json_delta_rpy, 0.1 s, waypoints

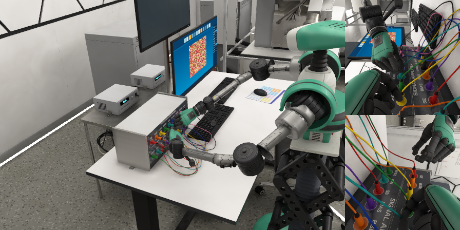R 661 64 145, 83 6 -56, 0 99 10, 0, tips 18 42 105, 19 52 107, 6 45 62, -10 43 56, -22 42 51. L 621 222 147, 78 -25 -57, 9 95 -28, 8, tips 18 -30 107, 18 -64 108, 6 -43 74, -10 -40 66, -22 -39 60. Base. Camera -34 1376 1031, 41 -77 -48, -89 -44 -6

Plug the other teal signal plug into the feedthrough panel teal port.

{"right": {"position": {"x": -2.7, "y": 0.9, "z": -2.0}, "rotation": {"roll": -0.1, "pitch": 0.0, "yaw": -0.2}, "thumb": {"thumb_x": 5.2, "thumb_y": 25.2, "thumb_z": -20.7}, "index": {"index_x": 6.9, "index_y": -26.9, "index_z": -23.6}, "middle": {"middle_x": 0.0, "middle_y": 0.0, "middle_z": -0.1}, "ring": {"ring_x": -0.2, "ring_y": -0.4, "ring_z": 0.2}, "little": {"little_x": 0.7, "little_y": -0.9, "little_z": 0.5}}, "left": {"position": {"x": 1.7, "y": -0.5, "z": -1.3}, "rotation": {"roll": 0.0, "pitch": 0.1, "yaw": 0.0}, "thumb": {"thumb_x": -0.2, "thumb_y": 1.1, "thumb_z": -0.4}, "index": {"index_x": -0.1, "index_y": 0.5, "index_z": -0.1}, "middle": {"middle_x": -0.3, "middle_y": -0.3, "middle_z": 0.2}, "ring": {"ring_x": 0.0, "ring_y": 0.0, "ring_z": -0.1}, "little": {"little_x": -0.2, "little_y": 0.0, "little_z": -0.3}}, "base": {"forward": 0.1, "left": -0.1, "turn_left": 0.0}}
